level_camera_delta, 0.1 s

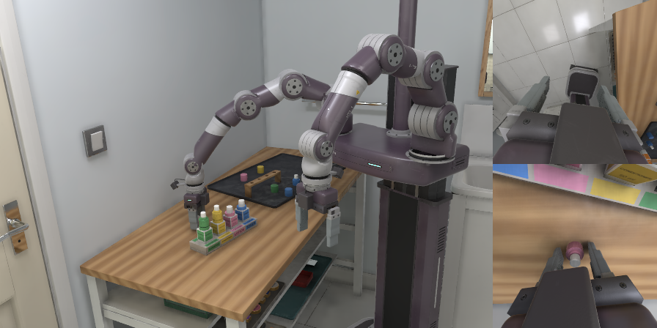R -211 722 1489, -1 100 0, -32 -1 -95, 50. L 146 530 1006, 0 100 0, -58 0 82, 94. Base. Camera 742, -2 32 95, 100 5 0

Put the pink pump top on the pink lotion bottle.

R500500501500500500474 L500500500 B500500500
